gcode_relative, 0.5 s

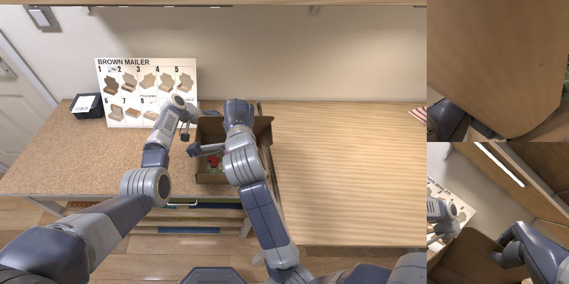R 529 -47 1074, 64 -1 -77, 77 -1 64, 1, tips 15 36 125, 21 51 126, 4 52 126, -13 52 122, -28 54 110. L 653 -13 860, 25 -16 -96, -3 98 -17, 75, tips 15 -2 124, 21 -91 125, 4 -92 125, -13 -92 122, -28 -94 108. Base. Head 0 51. Camera 111 0 1480, 63 0 -78, 0 -100 0

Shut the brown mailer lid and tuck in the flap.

T1 G91 G1 X0.0 Y0.0 Z0.0 A0.0 B0.0 C0.0 S0.0
T1 M100 (thumb) 3.9 30.2 -14.8
T1 M100 (index) -2.1 -15.9 -7.5
T1 M100 (middle) 0.0 -6.6 -4.4
T1 M100 (ring) 1.1 -5.2 -1.5
T2 G91 G1 X0.0 Y0.0 Z0.0 A0.0 B0.0 C0.0 S74.2
